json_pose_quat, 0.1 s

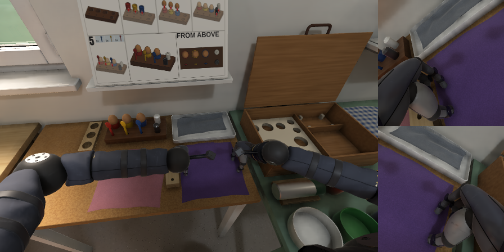R 460 -285 14, 0 20 -98, 99 -10 -2, 30, tips 12 4 124, 20 58 125, 5 41 64, -10 38 59, -21 38 54. L 483 -75 14, -4 -7 -100, -99 10 3, 25, tips 14 -9 125, 21 -58 125, 5 -40 64, -10 -37 59, -21 -38 54. Base. Head -12 46. Camera 126 -16 617, 68 -14 -72, -21 -98 0
{"right": {"position": [0.460, -0.285, 0.014], "rotation": [0.074, -0.739, -0.666, -0.065], "gripper": 0.030, "thumb": [0.012, 0.004, 0.124], "index": [0.020, 0.058, 0.125], "middle": [0.005, 0.041, 0.064], "ring": [-0.010, 0.038, 0.059], "little": [-0.021, 0.038, 0.054]}, "left": {"position": [0.483, -0.075, 0.014], "rotation": [0.036, 0.670, -0.742, 0.013], "gripper": 0.025, "thumb": [0.014, -0.009, 0.125], "index": [0.021, -0.058, 0.125], "middle": [0.005, -0.040, 0.064], "ring": [-0.010, -0.037, 0.059], "little": [-0.021, -0.038, 0.054]}, "base": [0.000, 0.000, 0.000], "head": [-0.208, 0.802]}

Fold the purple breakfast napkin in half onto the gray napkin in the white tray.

{"right": {"position": [0.459, -0.285, 0.006], "rotation": [0.079, -0.740, -0.665, -0.059], "gripper": 0.033, "thumb": [0.013, 0.004, 0.124], "index": [0.022, 0.063, 0.126], "middle": [0.005, 0.040, 0.064], "little": [-0.021, 0.038, 0.055]}, "left": {"position": [0.482, -0.075, 0.007], "rotation": [0.038, 0.669, -0.742, 0.006], "gripper": 0.013, "thumb": [0.016, -0.022, 0.124], "index": [0.021, -0.060, 0.125], "middle": [0.006, -0.040, 0.064], "ring": [-0.010, -0.038, 0.059], "little": [-0.020, -0.038, 0.054]}}
